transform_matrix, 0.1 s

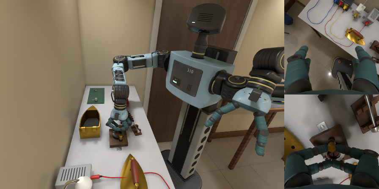R 461 -58 40, 9 9 -99, -72 70 0, 11, tips 19 -13 108, 19 14 109, -19 5 104, -19 -6 104. L 316 376 317, 42 8 -90, 27 -96 4, 112, tips 19 66 131, 19 -66 131, -19 -66 131, -19 66 131. Base. Camera 720 496 583, -51 -73 -46, -84 53 10
right matrix: -0.693 -0.716 0.088 0.461 -0.710 0.698 0.093 -0.058 -0.129 0.002 -0.992 0.040; gripper: 0.011; thumb: 0.019 -0.013 0.108; index: 0.019 0.014 0.109; middle: -0.019 0.005 0.104; ring: -0.019 -0.006 0.104
left matrix: 0.866 0.265 0.425 0.316 0.254 -0.964 0.084 0.376 0.431 0.035 -0.902 0.317; gripper: 0.112; thumb: 0.019 0.066 0.131; index: 0.019 -0.066 0.131; middle: -0.019 -0.066 0.131; ring: -0.019 0.066 0.131
base: 0.000 0.000 0.000

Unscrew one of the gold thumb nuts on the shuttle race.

right matrix: -0.117 -0.993 0.014 0.447 -0.984 0.118 0.130 -0.052 -0.131 0.001 -0.991 0.040; gripper: 0.000; thumb: 0.019 -0.002 0.100; index: 0.019 -0.003 0.096; middle: -0.019 -0.001 0.099; ring: -0.019 0.001 0.099
left matrix: 0.866 0.265 0.425 0.316 0.254 -0.964 0.085 0.376 0.432 0.035 -0.901 0.317
